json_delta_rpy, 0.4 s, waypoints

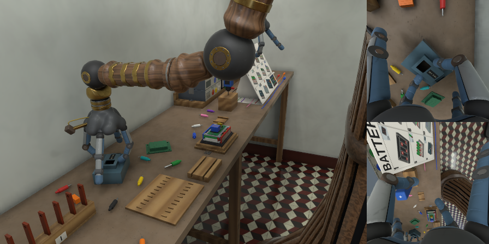R 401 -549 279, 0 0 -100, -63 78 0, 67, tips 0 -45 176, 145 0 159, 0 42 174, -142 0 161. L 651 235 58, 0 0 -100, 89 46 0, 44, tips 0 32 178, 129 0 171, 0 -32 177, -129 0 170. Base. Camera 34 820 513, 46 -80 -39, -88 -47 -5

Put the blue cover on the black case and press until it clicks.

{"right": {"position": {"x": 0.0, "y": -0.1, "z": -0.1}, "grip": 0.29, "thumb": {"thumb_x": 0.0, "thumb_y": 3.4, "thumb_z": -1.4}, "index": {"index_x": 0.7, "index_y": 0.0, "index_z": -0.8}, "middle": {"middle_x": 0.0, "middle_y": -3.8, "middle_z": -1.7}, "ring": {"ring_x": -3.9, "ring_y": 0.0, "ring_z": -3.8}}, "left": {"position": {"x": 0.3, "y": 0.0, "z": 9.3}, "grip": 0.14, "thumb": {"thumb_x": 0.0, "thumb_y": -28.0, "thumb_z": -16.0}, "index": {"index_x": -4.9, "index_y": 0.0, "index_z": 2.7}, "middle": {"middle_x": 0.0, "middle_y": 39.0, "middle_z": -24.5}, "ring": {"ring_x": 7.6, "ring_y": 0.0, "ring_z": 4.6}}, "base": {"forward": 0.1, "left": -0.1, "turn_left": 0.0}}
